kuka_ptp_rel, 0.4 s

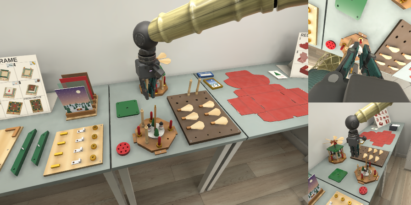R joints 132 11 59 103 -51 -66 40, 630 125 187, 0 -1 -100, 54 -84 0, 14. Torso joints 538. Camera 132 14 574, 74 13 -66, 17 -99 0

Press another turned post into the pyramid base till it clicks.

PTP_REL {A1 -2.87, A2 4.51, A3 -1.16, A4 -7.93, A5 -1.63, A6 -5.81, A7 -13.55}
GRIP(19.9)
